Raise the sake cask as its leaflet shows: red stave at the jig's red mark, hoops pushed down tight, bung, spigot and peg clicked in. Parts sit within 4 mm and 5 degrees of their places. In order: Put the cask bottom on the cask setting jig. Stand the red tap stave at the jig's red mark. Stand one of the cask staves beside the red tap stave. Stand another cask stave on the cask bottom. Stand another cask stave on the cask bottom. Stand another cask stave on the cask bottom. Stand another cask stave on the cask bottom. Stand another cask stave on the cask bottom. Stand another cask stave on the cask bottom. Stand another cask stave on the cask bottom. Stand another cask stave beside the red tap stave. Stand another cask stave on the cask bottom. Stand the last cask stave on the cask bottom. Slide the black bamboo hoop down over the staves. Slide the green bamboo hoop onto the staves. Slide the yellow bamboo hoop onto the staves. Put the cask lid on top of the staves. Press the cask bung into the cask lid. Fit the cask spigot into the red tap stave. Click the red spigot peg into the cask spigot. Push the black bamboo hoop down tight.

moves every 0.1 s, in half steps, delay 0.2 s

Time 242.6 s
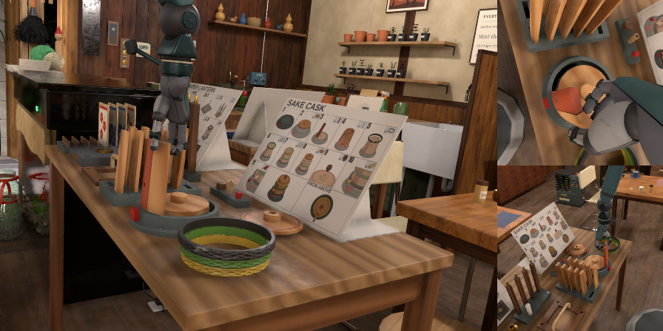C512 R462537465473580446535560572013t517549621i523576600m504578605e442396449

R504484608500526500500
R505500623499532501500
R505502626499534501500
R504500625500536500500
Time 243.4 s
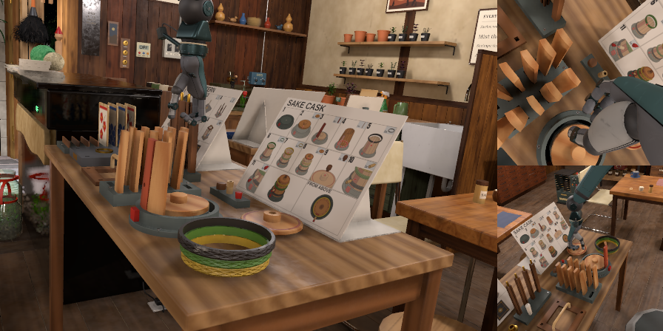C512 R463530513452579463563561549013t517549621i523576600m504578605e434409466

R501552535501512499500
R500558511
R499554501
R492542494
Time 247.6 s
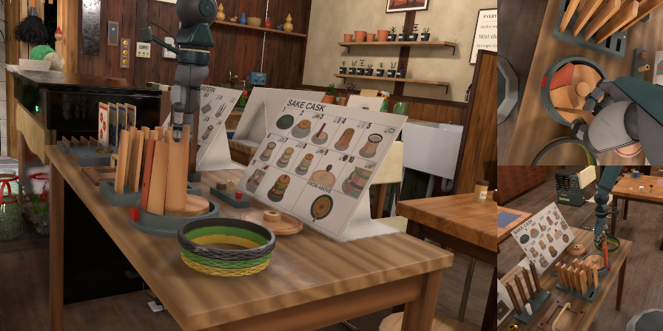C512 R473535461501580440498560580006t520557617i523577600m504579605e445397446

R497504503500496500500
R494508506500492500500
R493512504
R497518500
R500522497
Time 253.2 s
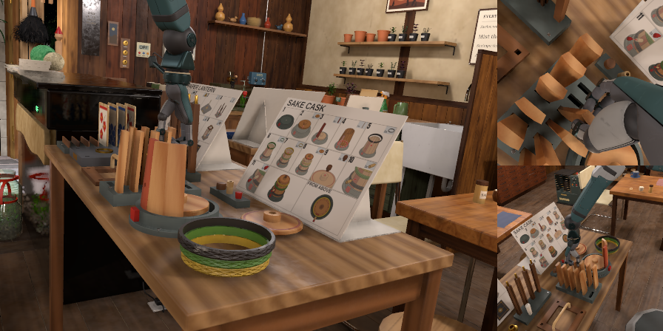C512 R453544518449580469568560542006t519558616i523578599m504580605e431416471

R533442457500462500500
R546462438499444501500
R545480434499436501500
R536494437499434501500
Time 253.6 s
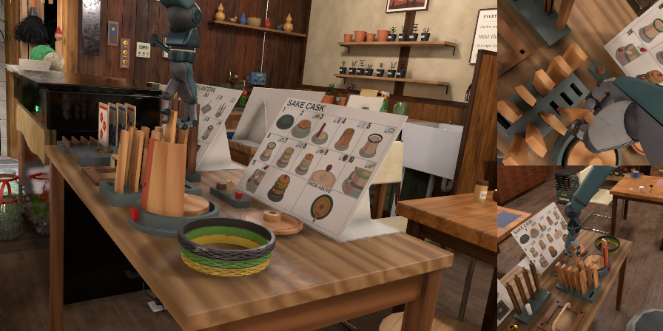C512 R457533513455580462561560552006t519558616i523578599m504580605e432408467

R532500438500434500500
R531500440500434500500
R532500438500434500500
R532500438499434501500
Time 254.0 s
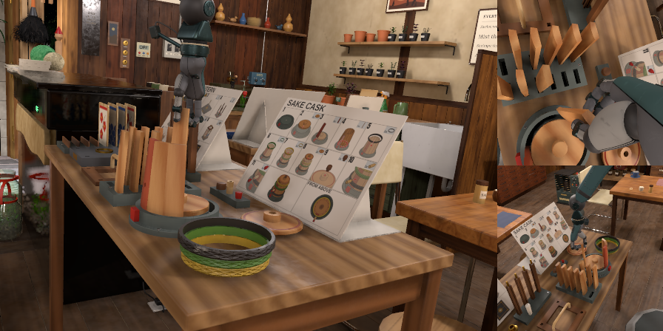C512 R467531498478580444530560574006t519558616i523578599m504580605e436404461

R532500438499436501500
R532500438500436500500
R532500438500434500500
R529502438500438500500
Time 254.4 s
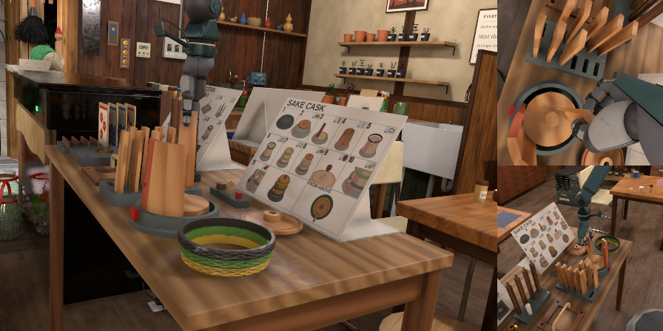C512 R475531485507580440491560579006t519558616i523578599m504580605e440401456

R525510440500458500500
R519518442500480500500
R511520453499496501500
R505516468500504500500
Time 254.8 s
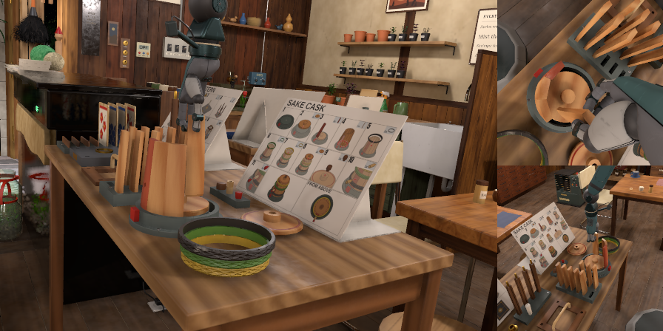C512 R482532471531580449459560569006t519558616i523578599m504580605e444398450

R502510482
hold
hold
hold
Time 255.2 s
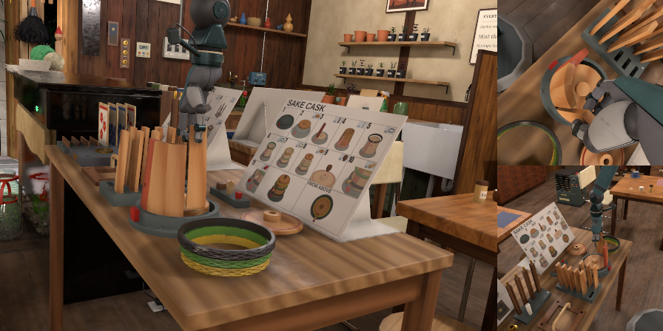C512 R484535464531580449459560568006t519558616i523578599m504580605e447399447

R494502503500496500500
R489508505500494500500
R491514503
R497518500
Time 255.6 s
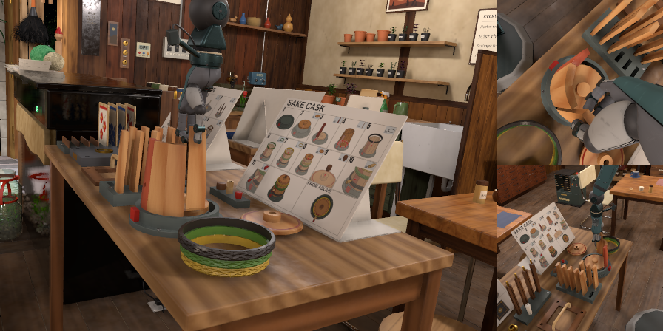C512 R483536464533580449457560567006t519558616i523578599m504580605e446400447

R501522499
R503526497
R501530496
R501530496
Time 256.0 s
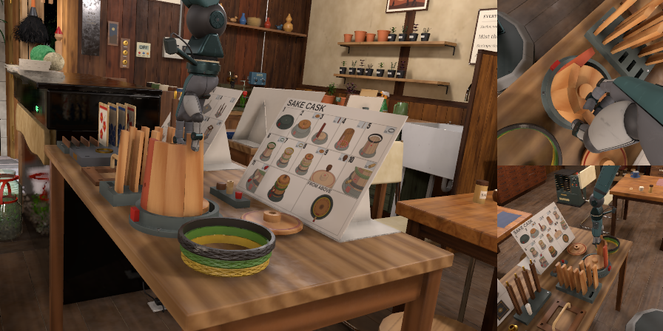C512 R483540464533580449457560567006t519558616i523578599m504580605e447402448

R501520499
hold
hold
hold
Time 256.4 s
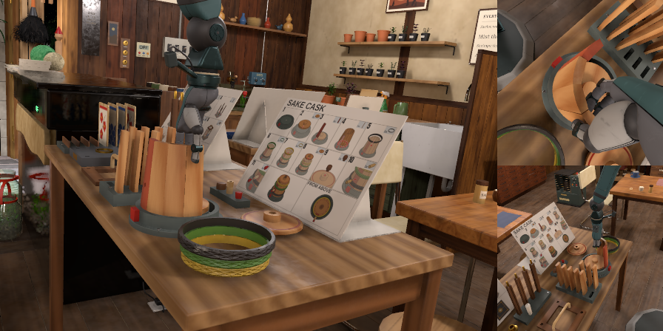C512 R483545464533580449457560567006t519558616i523578599m504580605e449407449

Rt499493504i500499500m500499500
Ri500499500m500499500
Rt499493504i500501500m500501500
Rt499495502i500501500m500501500
Rt499498500
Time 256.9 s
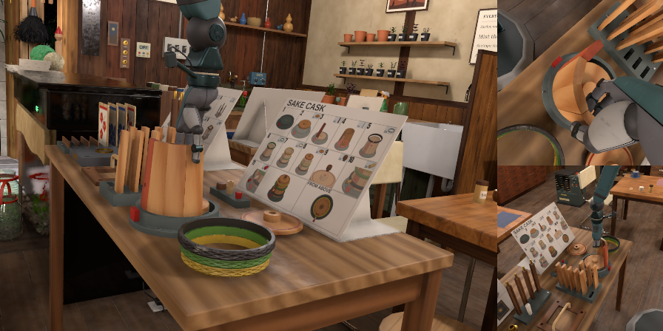C512 R483545464533580449457560567009t519553619i523577599m504579605e449407449

Rt499500500
hold
Rt500501500
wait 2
R500482500
R499462501
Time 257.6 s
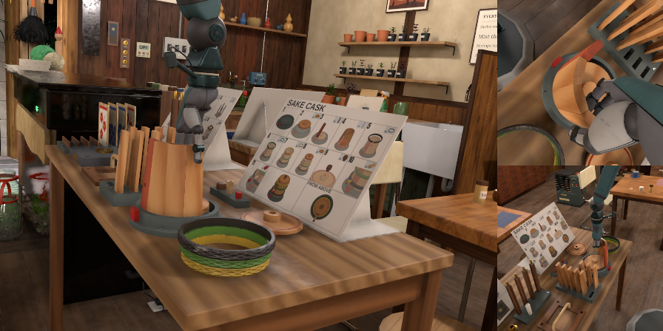C512 R483545464533580450457560567014t517550620i523578599m503580605e449407449

R496436507500504500500
R487422515499512501500
R473446538500534500500
R459482559500556500500
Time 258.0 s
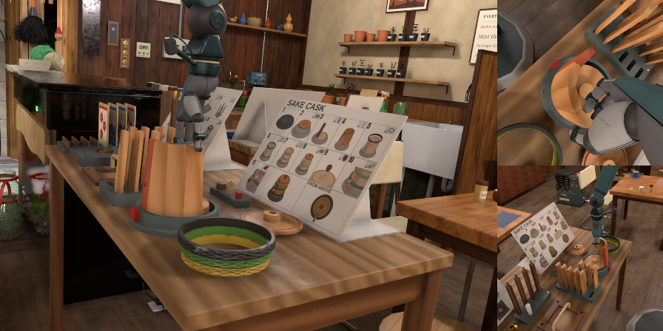C512 R483537464532580449458560568014t517550620i523578599m503580605e447401448

R454498570499566501500
R454500570499568501500
R452500569500568500500
R451500570501568499500
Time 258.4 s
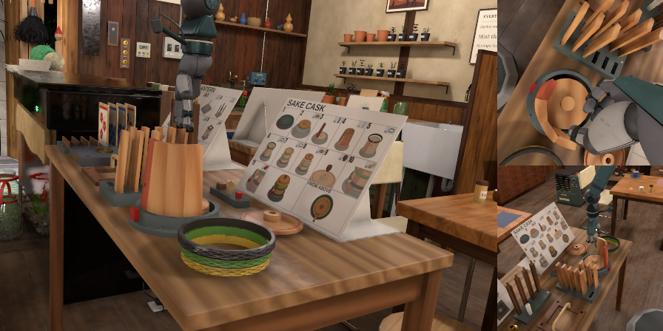C512 R474530475512580441484560578013t517550620i523578599m503580605e440397452

R452502571500568500500
R454502573500568500500
R455500574500568500500
R454500573501568499500
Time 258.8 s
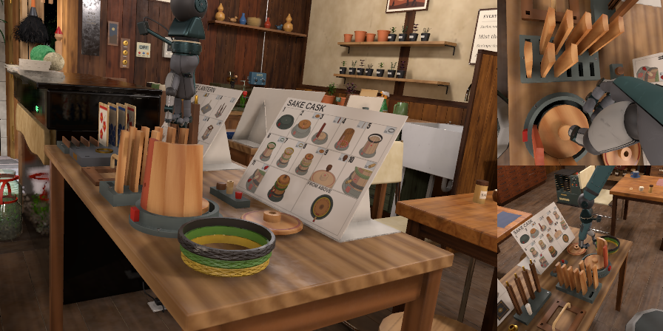C512 R462530491481580442524561576013t517550620i523578599m503580605e435399459

R455502571501568499500
R459508567500562500500
R474530548500542500500
R487552524501522499500
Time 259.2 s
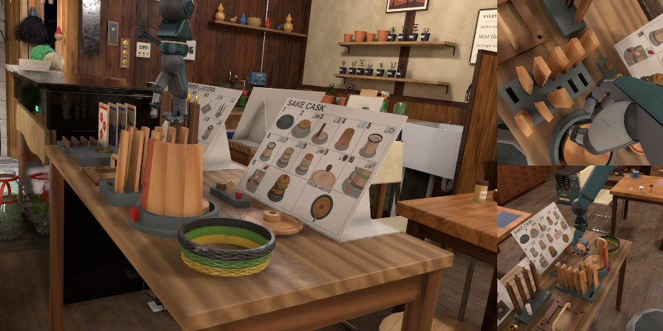C512 R450531510454580461561560551013t517550620i523578599m503580605e428403467

R496556507
R497552500
R493542496
R490530493
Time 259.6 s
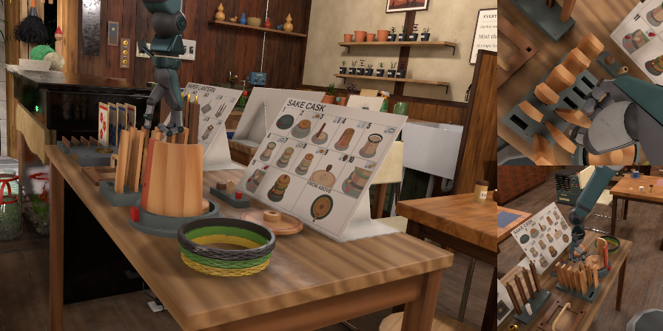C512 R447540515448580469568560541013t517550620i523578599m503580605e428410471

R492516494
hold
hold
hold
